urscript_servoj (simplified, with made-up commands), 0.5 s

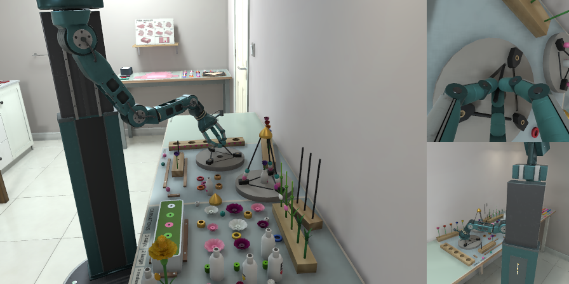R joints -104 23 75 -5 -61 120, 52 538 66, 56 35 -75, 78 -54 33, 3, tips 0 -9 152, 9 5 152, -9 5 152. Torso joints 724. Base. Camera 1307 -66 620, -85 38 -36, 42 91 -3
servoj([-1.8120, 0.4093, 1.3072, -0.0921, -1.0576, 2.0974])
rq_move(250)
set_thumb([0.000, -0.009, 0.152])
set_index([0.009, 0.005, 0.152])
set_middle([-0.009, 0.005, 0.152])
set_torso([0.724])
set_base([0.000, 0.000, 0.0000])

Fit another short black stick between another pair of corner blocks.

servoj([-1.8282, 0.4053, 1.2152, -0.1077, -0.9637, 2.1272])
rq_move(255)
set_thumb([0.000, -0.007, 0.151])
set_index([0.007, 0.004, 0.151])
set_middle([-0.005, 0.002, 0.150])
set_base([0.000, 0.000, 0.0002])
